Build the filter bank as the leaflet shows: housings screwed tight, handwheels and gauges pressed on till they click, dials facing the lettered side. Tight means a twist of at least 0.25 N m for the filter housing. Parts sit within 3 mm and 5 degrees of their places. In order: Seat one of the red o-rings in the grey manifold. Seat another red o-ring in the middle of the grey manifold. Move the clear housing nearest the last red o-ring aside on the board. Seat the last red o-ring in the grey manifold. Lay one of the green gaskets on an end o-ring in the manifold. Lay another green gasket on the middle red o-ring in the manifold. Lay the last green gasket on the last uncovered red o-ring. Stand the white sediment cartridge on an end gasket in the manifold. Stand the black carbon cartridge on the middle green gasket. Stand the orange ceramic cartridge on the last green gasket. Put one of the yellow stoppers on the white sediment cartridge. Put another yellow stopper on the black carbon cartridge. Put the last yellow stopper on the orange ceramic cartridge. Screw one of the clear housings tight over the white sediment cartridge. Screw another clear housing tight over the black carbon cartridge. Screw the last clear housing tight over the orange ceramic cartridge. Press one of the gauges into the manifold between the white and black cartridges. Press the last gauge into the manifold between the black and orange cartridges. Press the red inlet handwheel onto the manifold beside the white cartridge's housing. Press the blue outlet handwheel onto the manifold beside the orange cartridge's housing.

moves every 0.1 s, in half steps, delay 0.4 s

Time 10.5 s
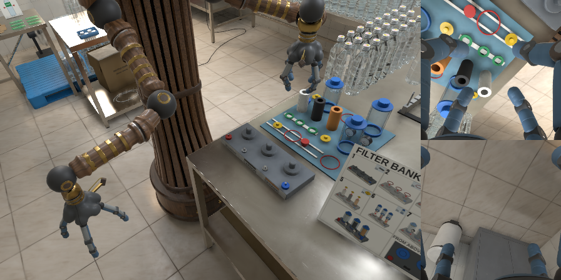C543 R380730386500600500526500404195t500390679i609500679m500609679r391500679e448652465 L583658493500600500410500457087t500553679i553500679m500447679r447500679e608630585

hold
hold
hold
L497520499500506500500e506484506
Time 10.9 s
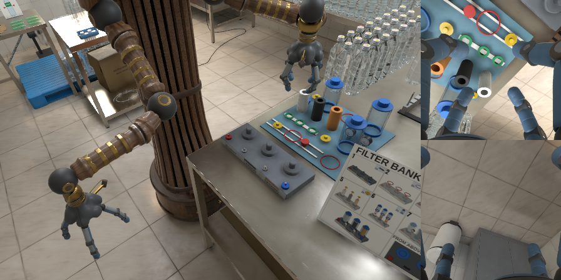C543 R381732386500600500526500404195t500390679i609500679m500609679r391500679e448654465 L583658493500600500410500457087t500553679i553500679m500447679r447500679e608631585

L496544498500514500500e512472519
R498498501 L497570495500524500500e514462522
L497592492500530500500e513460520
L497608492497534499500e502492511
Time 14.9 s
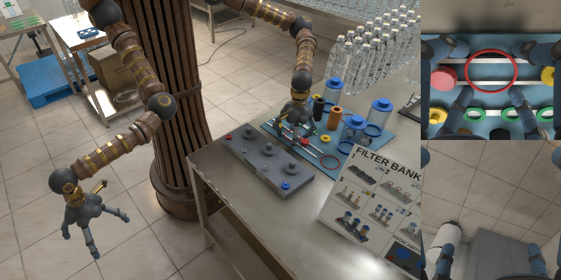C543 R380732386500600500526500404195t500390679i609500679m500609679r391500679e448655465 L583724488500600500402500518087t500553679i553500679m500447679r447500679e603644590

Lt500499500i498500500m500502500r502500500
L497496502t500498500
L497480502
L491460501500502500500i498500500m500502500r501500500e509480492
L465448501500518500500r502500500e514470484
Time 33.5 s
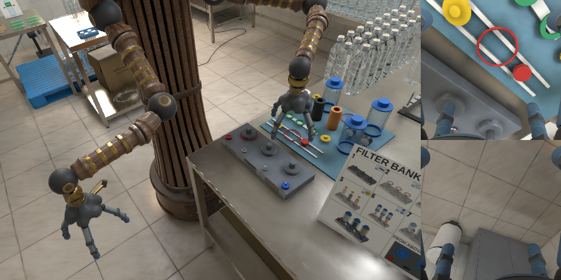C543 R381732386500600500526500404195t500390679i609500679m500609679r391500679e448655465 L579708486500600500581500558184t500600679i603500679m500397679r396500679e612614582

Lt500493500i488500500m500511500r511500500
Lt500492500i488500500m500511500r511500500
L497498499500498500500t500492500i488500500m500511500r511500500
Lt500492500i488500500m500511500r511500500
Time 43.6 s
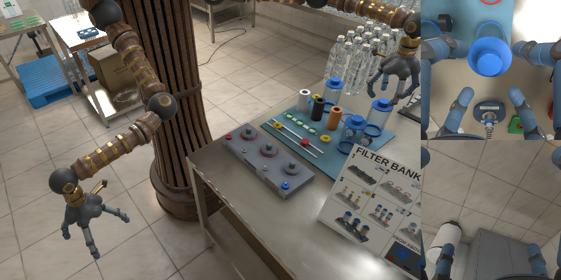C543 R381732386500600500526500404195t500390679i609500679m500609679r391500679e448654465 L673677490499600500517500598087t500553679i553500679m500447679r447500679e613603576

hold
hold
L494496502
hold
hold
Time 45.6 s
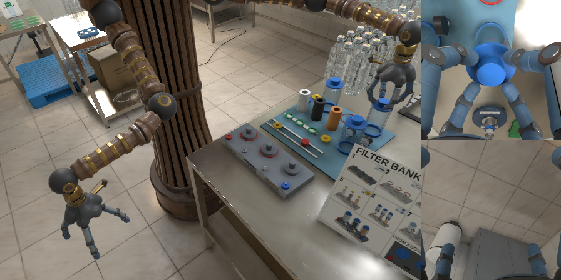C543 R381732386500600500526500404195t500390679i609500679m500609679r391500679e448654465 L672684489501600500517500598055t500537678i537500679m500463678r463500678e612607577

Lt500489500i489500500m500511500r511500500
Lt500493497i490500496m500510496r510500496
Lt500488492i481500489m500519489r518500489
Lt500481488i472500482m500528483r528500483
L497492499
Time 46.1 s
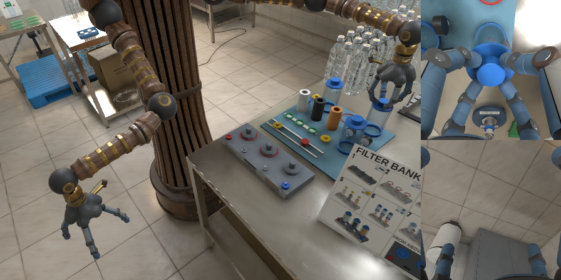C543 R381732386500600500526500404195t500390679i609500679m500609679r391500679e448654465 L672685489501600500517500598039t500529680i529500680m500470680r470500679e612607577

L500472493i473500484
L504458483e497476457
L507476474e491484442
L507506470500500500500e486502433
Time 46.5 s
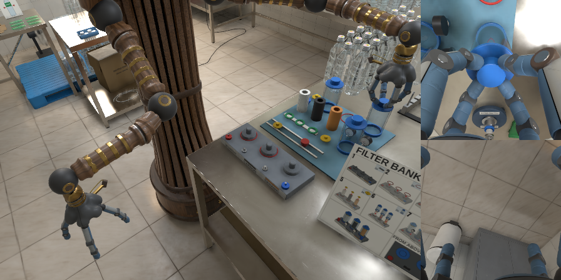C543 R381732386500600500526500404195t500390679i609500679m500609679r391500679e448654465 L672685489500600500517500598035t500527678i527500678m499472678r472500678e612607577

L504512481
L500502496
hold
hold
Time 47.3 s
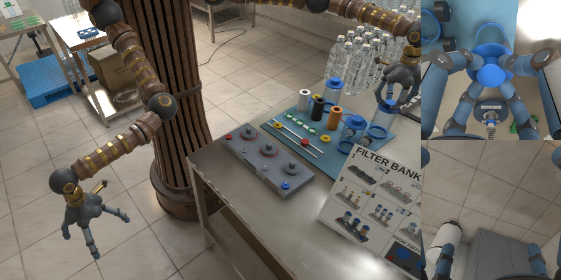C543 R381732386500600500526500404195t500390679i609500679m500609679r391500679e448655465 L675682483500600500517500598035t500527678i527500678m499472678r472500678e611605567

hold
hold
L495506503
L495516503
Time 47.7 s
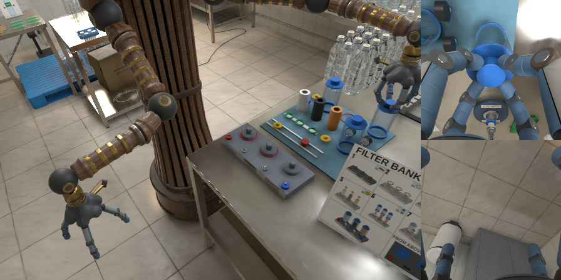C543 R381732386500600500526500404195t500390679i609500679m500609679r391500679e448655465 L675682483500600500517500598035t500527678i527500678m499472678r472500678e611605567

L495512503
hold
hold
hold
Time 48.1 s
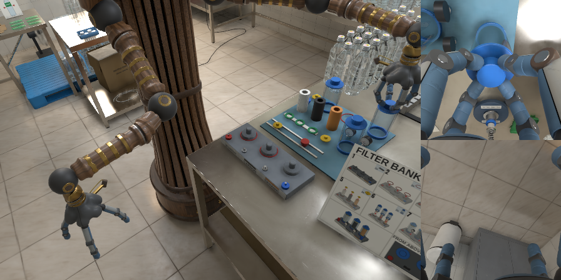C543 R381732386500600500526500404195t500390679i609500679m500609679r391500679e448655465 L674684483500600500517500598035t500527678i527500678m499472678r472500678e611605567

hold
L497496502
Lt500482491i473501485m501527485
L495496503
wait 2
L497494502
L497496502t500491495i486501493m501514493r514500493
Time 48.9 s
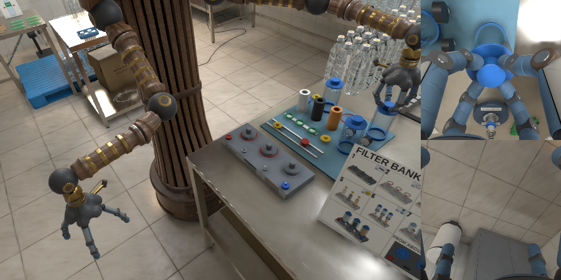C543 R381732386500600500526500404195t500390679i609500679m500609679r391500679e448655465 L675685483500600500517500598035t500527678i527500678m499472678r472500678e611606567

L497496502500498500500t500499500i499500500m500501500r501500500
Lt500501500i501500500m500499500r499500500
Lt500501500i501500500m500499500r499500500
L497486502t500502499i501500499m500499499r498500499
L497466502t500502499i502500499m500498499r498500499
L488450515500502500500t500505500i506500500m500494500r495500500
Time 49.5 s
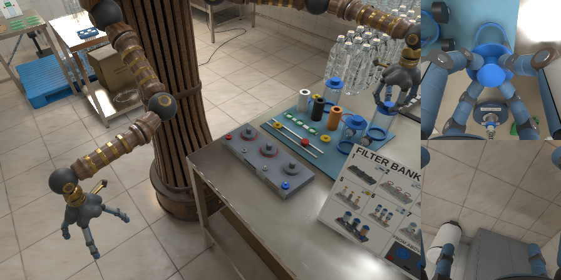C543 R381732386500600500526500404195t500390679i609500679m500609679r391500679e448655465 L674685483500600500517500599037t500528678i528500679m500472678r472500678e611606567

L473446536
L461468562t500504501m500496501e514488581
L452506580e511506600
L448544583e506530588
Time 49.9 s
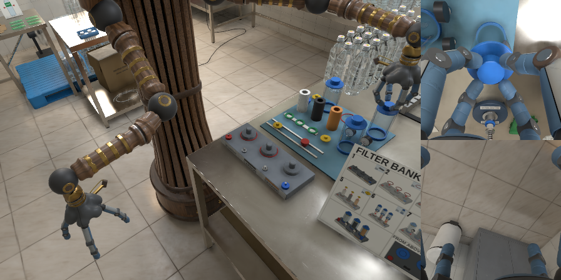C543 R381732386500600500526500404195t500390679i609500679m500609679r391500679e448655465 L675682483500600500516500599041t500530678i530500678m500470678r469500678e611605568

L454566569e498540572
L466568548
L480560525
L489540509
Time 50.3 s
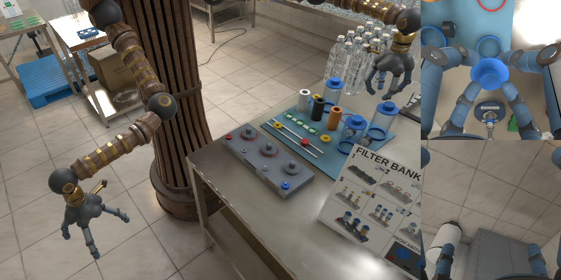C543 R380732386500600500526500404195t500390679i609500679m500609679r391500679e448655465 L666678497501600500517500598052t500535679i535500679m500464679r465500678e614604592

hold
hold
L498496504
hold
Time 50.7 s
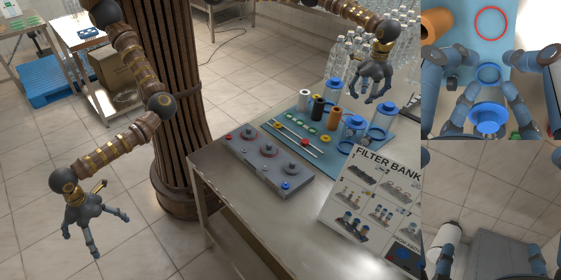C543 R380732386500600500526500403195t500390679i609500679m500609679r391500679e448654465 L660690506501600499517500598052t500536679i535500679m500464679r465500678e613611600

hold
hold
L497498499
hold
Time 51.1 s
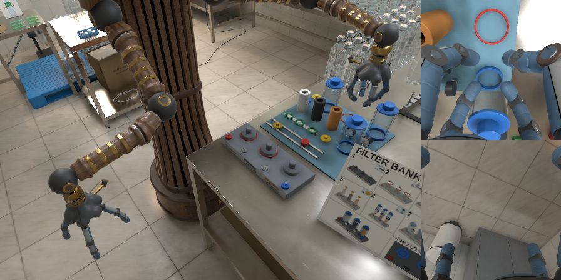C543 R381732386500600500526500404195t500390679i609500679m500609679r391500679e448655465 L660693506500600500517500598052t500536679i535500679m500464679r465500678e613612600

hold
hold
Lt500504501i506500502m500496501r494500502
Lt500522506i525500506m500479505r475500506
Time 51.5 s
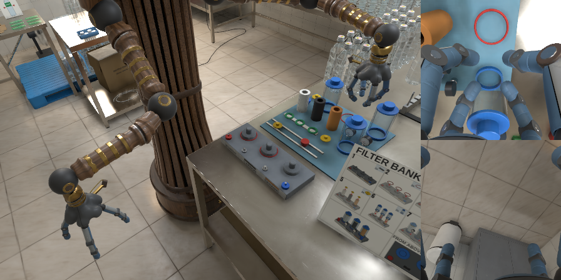C543 R381732386500600500526500404195t500390679i609500679m500609679r391500679e448655465 L660693506500600500517500598052t500536679i535500679m500464679r465500678e613612600

Lt500543507i574500500m500453506r426500500
Lt500559501i596500482m500437500r404500482
Lt500552494i579500474m500447494r421500475
Lt500531493m500469493
Li516500488r484500488
Li507500494r493500494
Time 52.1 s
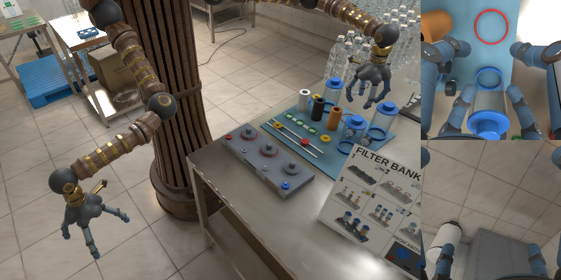C543 R381732386500600500526500404195t500390679i609500679m500609679r391500679e448655465 L660693506500600500517500598095t500558685i564500686m500443684r436500685e613612600

hold
Lr498500498
Lt500490500m500505500
L498498501500498500500t500487500m500511500
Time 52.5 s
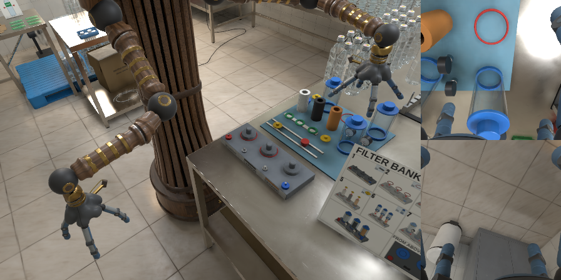C543 R381732386500600500526500404195t500390679i609500679m500609679r391500679e448655465 L660693506500600500517500598196t500609679i644500660m500391679r357500660e613612600

Lt500489500m500512500
Lt500493500m500511500
Lt500495500m500511500
L497496502500498500500t500496500m500511500
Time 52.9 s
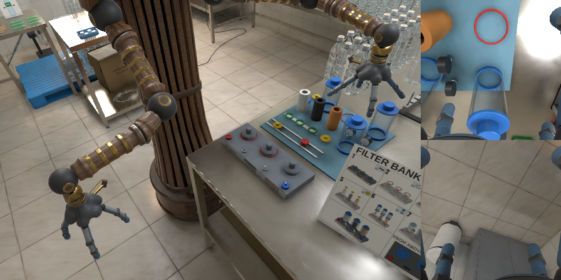C543 R381732386500600500526500404195t500390679i609500679m500609679r391500679e448655465 L660693506500600500517500599190t500604679i646500658m500394679r354500658e613612600

Lt500495500m500511500
Lt500493500m500511500
L496498500500498500500t500492500m500511500
Lt500492500m500511500
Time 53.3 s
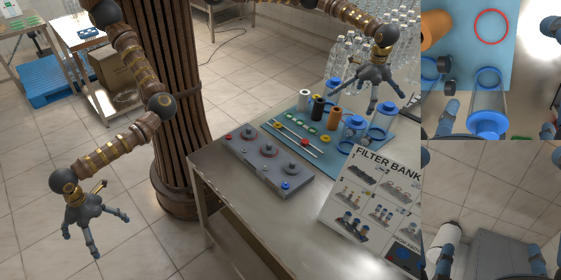C543 R381732386500600500526500404195t500390679i609500679m500609679r391500679e448655465 L660693506500600500516500599165t500593679i646500658m500409679r354500657e613612600

L497486502t500492500m500511500
L498462501500504500500t500492500m500512500
L500444504500498500500t500492500m500512500
L503434508500480500500t500492500m500512500e503466501
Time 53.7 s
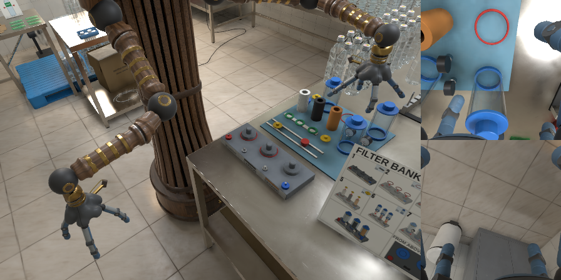C543 R381732386500600500526500404195t500390679i609500679m500609679r391500679e448655465 L660693506500600500515500599143t500585679i646500658m500423679r354500657e613612600

L502442511500454500500t500492500m500512500e503472498
L503464508500430500500t500490500m500513500e501486497
L503486508500414500500t500488499m500513499e500498496
L505494508500410500500t500488500m500513494e500504493
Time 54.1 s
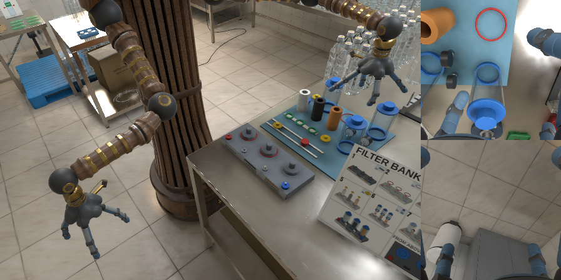C543 R381732386500600500526500404195t500390679i609500679m500609679r391500679e448655465 L661683507500600500509500600116t500573679i646500658m500438679r354500657e614607601

L505502511500410500500t500487500m500513489e500510493
L505510511500410500500t500488500m500511487e498518494
L504522510500410500500t500487496m500511490e500522488
L503536508500410500500t500487490m500511494e498526489
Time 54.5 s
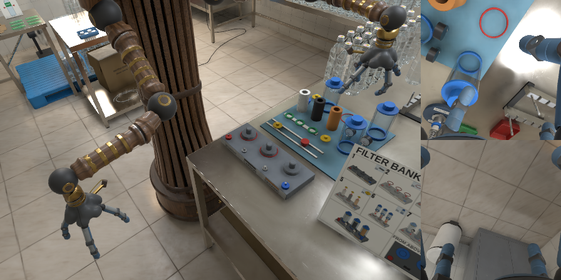C543 R381732386500600500526500404195t500390679i609500679m500609679r391500679e448654465 L662678508500600500457500590090t500562679i646500658m500452679r354500657e614605602

L500554507500428500500t500489489m500510497e495538492
L500574507500462500500t500489488m500510499e494544487
L502588506t500489493m500505500e491548486
L500592504499500498500m500505500e492546484
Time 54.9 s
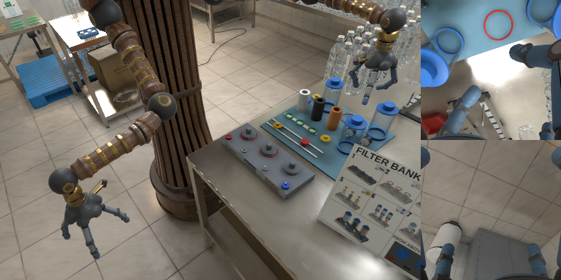C543 R380732386500600500526500404195t500390679i609500679m500609679r391500679e448655465 L664682510500600500409500542059t500545677i646500658m500467665r354500657e613608603

L498592504t500494499m500505500
L497588502t500496500
L497576502t500496500
L498560501t500495500
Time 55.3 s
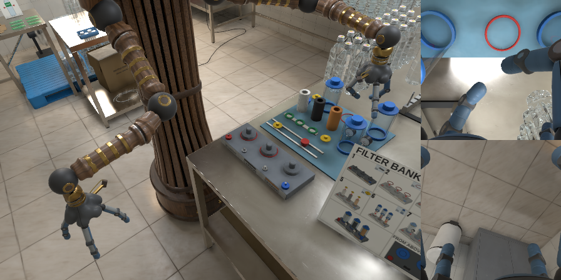C543 R381732386500600500526500404195t500390679i609500679m500609679r391500679e448655465 L665700512499600500401499517034t500530664i646500658m500477663r354500657e612617602

L497538502t500494500
L497514502t500494500
Lt500499498i499500500m500503498r501500501e502496489
Lt500498500i500499500m500501500r500500501
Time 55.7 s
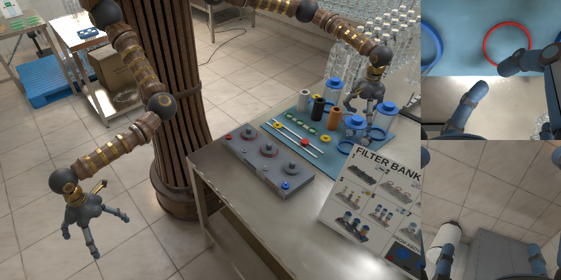C543 R381732386500600500526500404195t500390679i609500679m500609679r391500679e448655465 L665719512499600500401499517024t500524663i646500658m500482663r354500657e610627599

Lt500499500i501500499
L497498499
L497504499m500499500
L497510499r499500499
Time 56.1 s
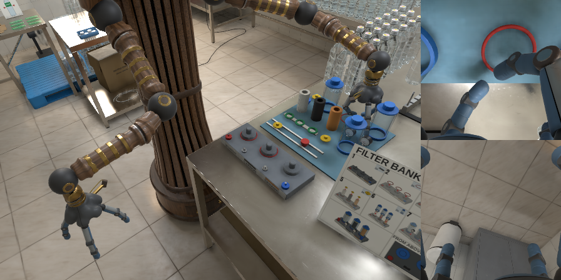C543 R381732386500600500526500404195t500390679i609500679m500609679r391500679e448655465 L665722512500600500401500517017t500519662i645500658m500483662r354500658e609629598

L496516500
L497518502
L497520502
L498514501
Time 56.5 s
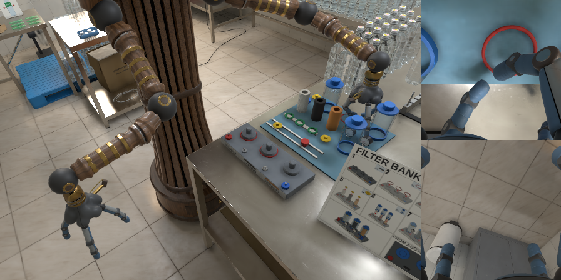C543 R381732386500600500526500404195t500390679i609500679m500609679r391500679e448655465 L665723512500600500401500517016t500518663i646500657m500483663r355500659e609630598

hold
hold
L497498502
L497500502
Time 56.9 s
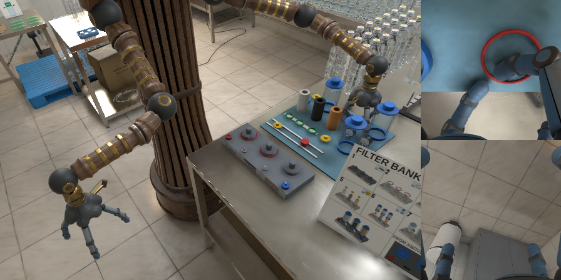C543 R381732386500600500526500404195t500390679i609500679m500609679r391500679e448655465 L664728512500600500401500517016t500518663i646500657m500482663r355500659e608632597

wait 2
Lt500495500m500504500
hold
Lm500505500
Lt500495500m500505500
hold
Lt500496500m500504500
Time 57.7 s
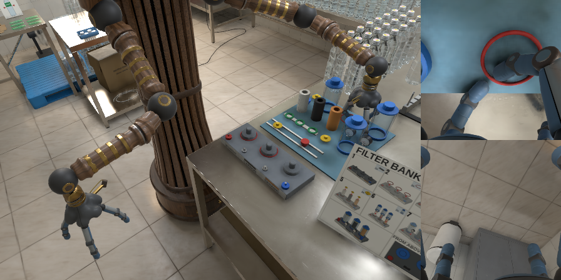C543 R380732386500600500526500404195t500390679i609500679m500609679r391500679e448655465 L665728512500600500401500517015t500517663i646500657m500483662r355500659e608633597

Lt500496500m500504500
Lt500501500m500501500
Lt500498498i498500502m500504497r500500499
Li494500505m500504496r502500502
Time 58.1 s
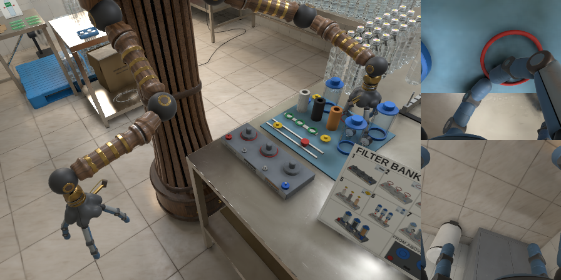C543 R381732386500600500526500404195t500390679i609500679m500609679r391500679e448655465 L665728512500600500401500517002t500510662i646500657m500488662r355500659e608633597

L496494500t500497498i493500506m500504497r503500502
L496482500i494500505r502500501
L498474501i494500505r501500501
L498472501
L497464502t500497498m500504497r497500498e506480498
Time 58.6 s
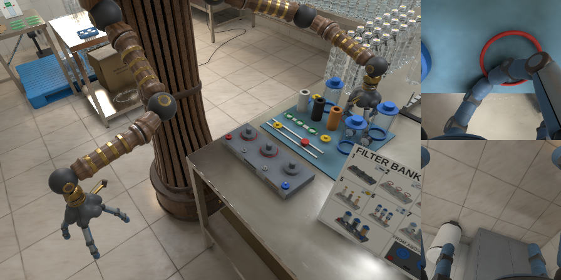C543 R381732386500600500526500404195t500390679i609500679m500609679r391500679e448655465 L665728512500600500401500517000t500509662i644500659m500490662r358500661e608633597

L497450499i497500502m500505497r501500500e509470499
L496430500i495500503m500504498r505500503
L494410502i494500504r506500505
L487398499500500500500i492500505m500505497r508500505e511454507
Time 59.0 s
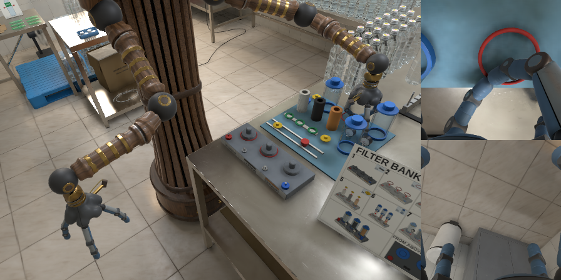C543 R381732386500600500526500404195t500390679i609500679m500609679r391500679e448655465 L665724512500600500401500517000t500508662i637500665m500490662r363500665e608631598

L482394495t500496497i492500505m501506496r508500505e512446504
L471396492t500495496i493500504m501507495r507500504
L458400489i494500503m501508494r508500504
L443414484501506502500t500494495i495500502m501509493r508500504
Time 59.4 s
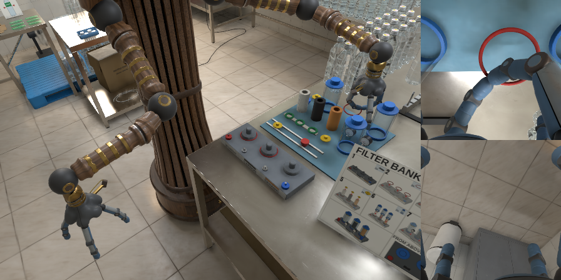C543 R381732386500600500526500404195t500390679i609500679m500609679r391500679e448655465 L664710512500600500401500517000t500508662i632500669m500491662r366500667e610624601

L431436480501520502500t500493494i495500502m501510492r507500504e504472495
L424462477501544502500i495500502r506500503e503480493
L425484479501572502500i496500502e502490489
L425504479501588502500e501498487
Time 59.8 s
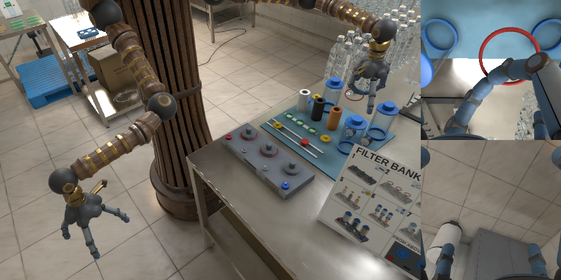C543 R380732386500600500526500404195t500390679i609500679m500609679r391500679e448655465 L658688510501600500401501517000t500508662i623500674m500491662r375500673e612613605

L421518477501594502500e501506483
L410532474501592502500e500514478
L399546472499590503500e499524472
L395556469498586501500e497530466
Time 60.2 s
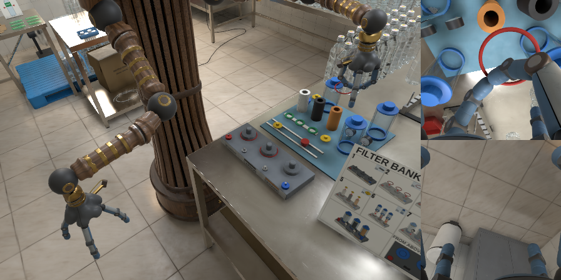C543 R380732386500600500526500404195t500390679i609500679m500609679r391500679e448654465 L641679504501600500417501556000t500508662i617500677m500491662r384500677e613608606

L395564469500580500500e497532462
L394566470500576500500e496532453
L393566469499576503500e495532451
L395566469499576503500e493530445
